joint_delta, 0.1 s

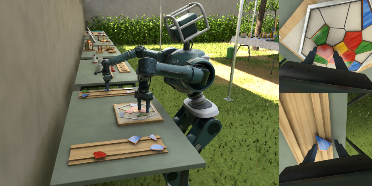R joints 101 63 -119 73 -79 74 2, 495 -482 829, 0 0 -100, 9 -100 0, 57. L joints 105 14 -114 121 -87 65 142, 302 16 833, 0 0 -100, 62 -79 0, 54. Torso joints 319. Base. Camera 591 1256 1400, -20 -92 -34, -98 21 -1

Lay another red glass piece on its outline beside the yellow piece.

R499500500500500499500481 L500500500500500500500515 B500500500
